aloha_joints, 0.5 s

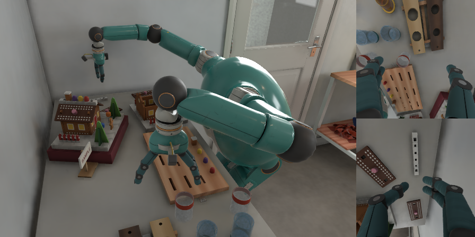R joints 130 70 -98 64 102 -92 94, 632 -379 132, 4 -14 -99, 27 -95 15, 28, tips 0 -23 145, 12 22 147, -12 22 147. L joints 142 118 -93 104 -73 109 13, 379 491 193, 1 0 -100, 100 -7 1, 126, tips 0 75 145, 12 -74 147, -12 -74 147. Torso joints 378. Base. Camera 442 969 652, -15 -85 -51, -99 16 3
[2.477, 2.064, -1.620, 1.822, -1.275, 1.899, 0.230, 1.00, 0.000, 0.075, 0.145, 0.012, -0.074, 0.147, -0.012, -0.074, 0.147, 2.266, 1.218, -1.713, 1.118, 1.787, -1.599, 1.638, 0.22, 0.000, -0.023, 0.145, 0.012, 0.022, 0.147, -0.012, 0.022, 0.147, 0.378, 0.000, 0.000, 0.000]

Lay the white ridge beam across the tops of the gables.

[2.476, 2.059, -1.621, 1.821, -1.274, 1.898, 0.233, 1.00, 0.000, 0.075, 0.145, 0.012, -0.074, 0.147, -0.012, -0.074, 0.147, 2.263, 1.214, -1.713, 1.108, 1.788, -1.598, 1.632, 0.23, 0.000, -0.023, 0.145, 0.012, 0.022, 0.146, -0.012, 0.022, 0.147, 0.378, 0.015, -0.011, -0.002]
